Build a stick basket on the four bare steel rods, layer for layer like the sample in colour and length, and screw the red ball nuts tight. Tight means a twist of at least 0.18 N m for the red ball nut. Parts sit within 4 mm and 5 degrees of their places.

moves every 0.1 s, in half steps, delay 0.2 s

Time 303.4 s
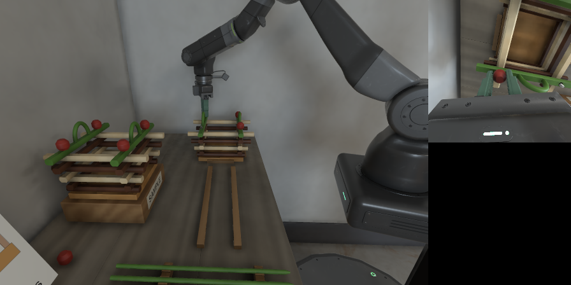C524 R491565472500600500514500401025e548460414

R500498497500528500500
hold
hold
R500498497500500500515
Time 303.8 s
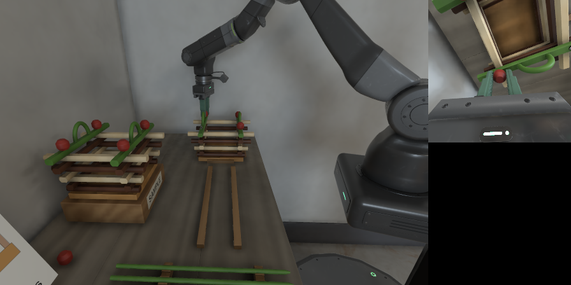C524 R491565472500600500467500406025e548460414

R500498497500500500507
hold
hold
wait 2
R501498499501494501500
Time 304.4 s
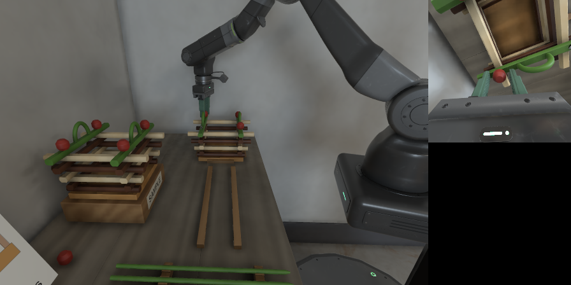C524 R491565471500600500466500406034e548460414

R501498499501460501500
R501498499500424500500
R501500499500404500500
R501500499500394500500
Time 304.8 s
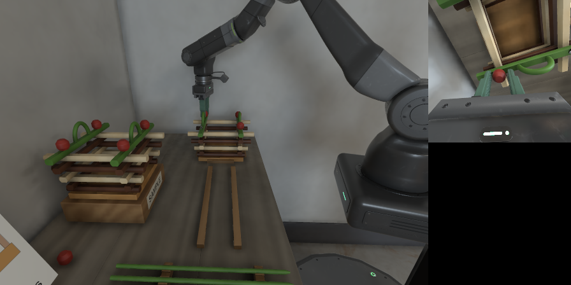C524 R491565471500600500479500402032e548460414

R501498499500388500500
R501498499500388500500
R501498499500388500500
R501498499500388500500
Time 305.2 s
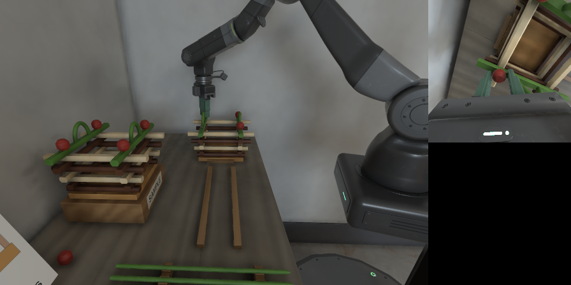C524 R491565471500600500556500417032e548460414

R501498499500388500500
R503498497500388500500
R503498497500388500500
R501498499500388500500
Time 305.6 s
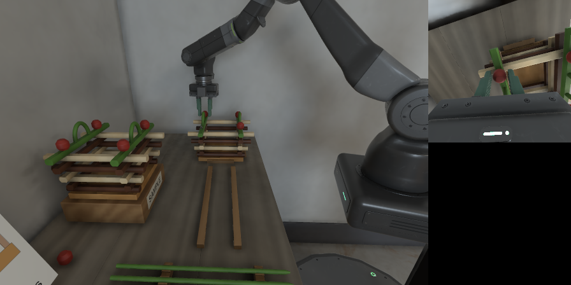C524 R491565471500600500599500488032e548460414

R501498499500388500500
R501498499500390500500
R501498499501390501500
R501498499501388501500
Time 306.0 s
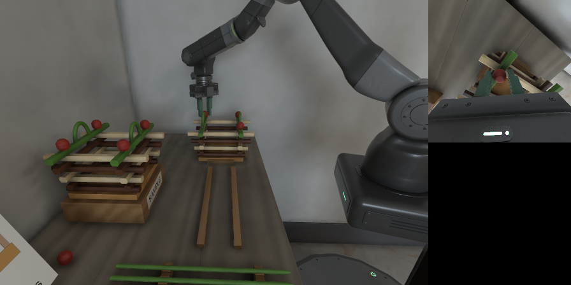C524 R491565471500600500573500568032e548460414

R501498499500388500500
R501498499501388499500
R501498499501388499500
R500498497500388500500
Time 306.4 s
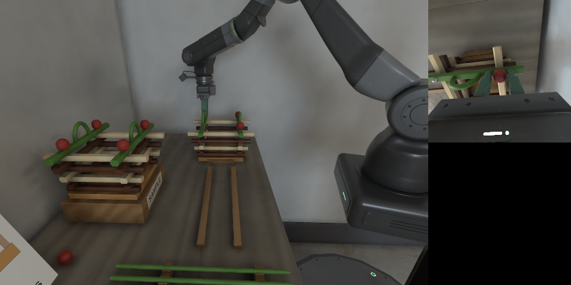C524 R491565471500600500497500600032e548460414

R501498499500388500500
R501498499500388500500
R501498499500388500500
R501498499500388500500
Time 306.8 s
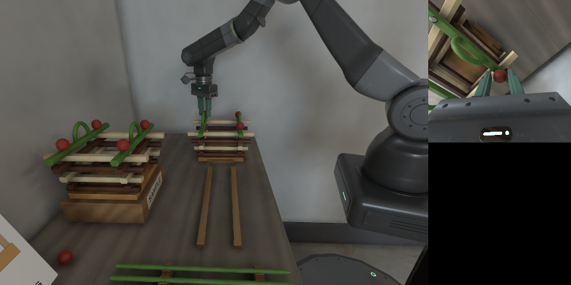C524 R491565471500600500422500562032e548460414

R501498499500390500500
R501498499500392500500
R501498499500402500500
R501498499501420501482
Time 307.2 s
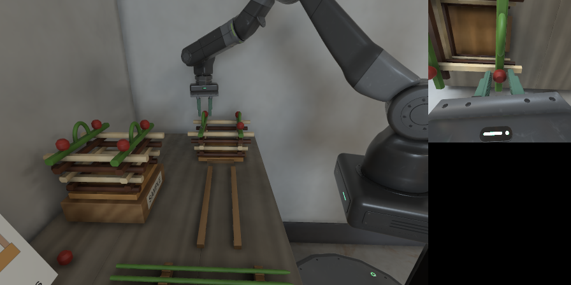C524 R491565471500600500402500481032e548460414

R501498499500454503500
hold
R501498499500498500500
hold
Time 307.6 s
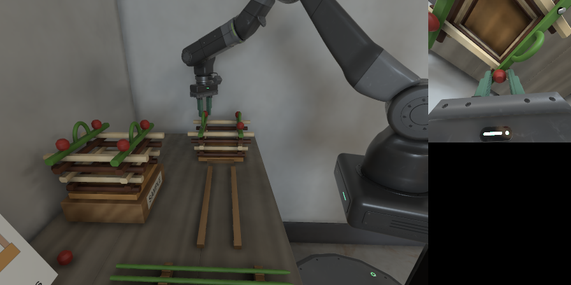C524 R491565471500600500428500430032e548460414

hold
R500498497500508500500
R500498497500540500500
R501498499500576500500
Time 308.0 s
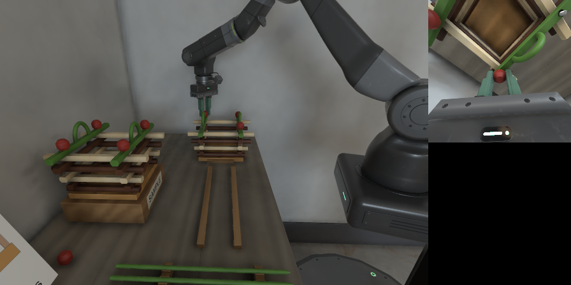C524 R491565471500600500429500430024e548460414

R501500499500598500500
R501500499500606500500
R501500499500610500500
R501500499500612500500
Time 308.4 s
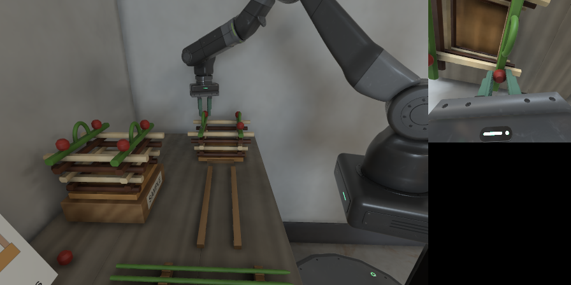C524 R491565471500600500401500483024e548460414

R501500499500612500500
R503500497500612500500
R503500497500612500500
R503500497500612500500
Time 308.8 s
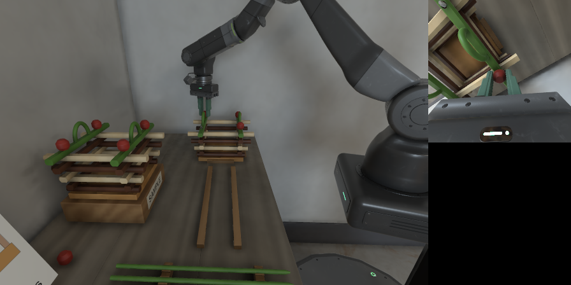C524 R491565471500600500423500564024e548460414

R503500497500612500500
R503500497500612500500
R503500497499612501500
R503500497499612501500
